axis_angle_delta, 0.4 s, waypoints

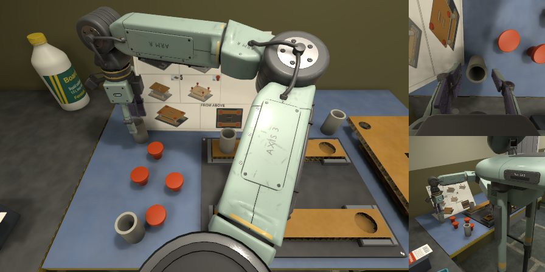R 654 201 89, 0 0 -100, -100 -1 0, 61. Base. Head 0 49. Camera 234 0 495, 66 0 -75, 0 -100 0

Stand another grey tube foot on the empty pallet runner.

position: 0.0 0.0 -2.2; rotation: 0.95 0.31 -0.02 0.1; gripper: 4.0
base: 0.0 0.0 0.0
head: 0.1 0.0
